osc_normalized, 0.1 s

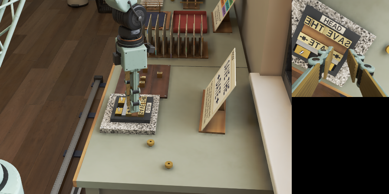R 507 -373 80, 1 1 -100, -90 -44 -1, 37. Base. Camera -830 -664 923, 84 15 -51, 17 -99 -2

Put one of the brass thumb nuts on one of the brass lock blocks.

[-0.061, -0.093, -0.008, 0.004, -0.003, 0.194, 0.58, 0.000, 0.000, 0.000]
